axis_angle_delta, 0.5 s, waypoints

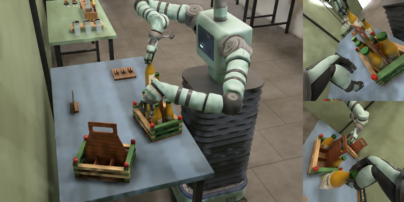R 375 -41 275, 14 -8 -99, 62 79 2, 17, tips 14 25 104, 19 55 105, 3 53 104. L 471 249 171, 0 -1 -100, -26 97 -1, 35, tips 13 -15 104, 18 -64 105, 3 -63 105. Base. Camera 802 1418 1019, -24 -81 -54, -96 29 -1

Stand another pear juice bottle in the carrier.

right position: -6.0 12.3 -0.4; rotation: 0.03 0.02 1.00 16.2; gripper: 0.2; thumb: 0.2 1.8 -0.6; index: -0.1 -1.4 -0.4; middle: 0.0 -0.3 -0.1
left position: 0.0 0.0 -0.9; rotation: 0.21 -0.97 0.11 0.3; gripper: 3.6; thumb: 0.0 0.0 0.0; index: 0.0 -0.1 0.0
base: 0.0 0.0 0.0
